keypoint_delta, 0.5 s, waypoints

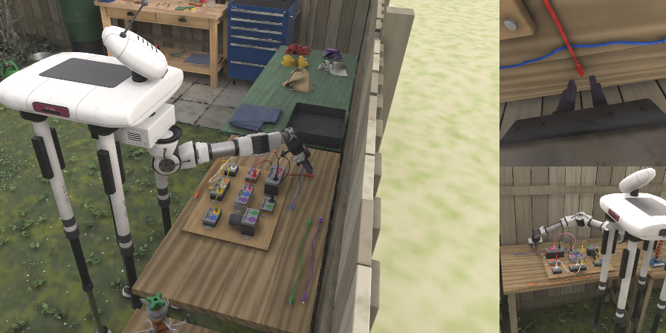R 346 1141 1631, 57 82 -10, 17 0 99, 26. Base. Camera 1984, 2 57 82, 100 -4 0

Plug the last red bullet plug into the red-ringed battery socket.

R499505501500499499502499499 B500500500
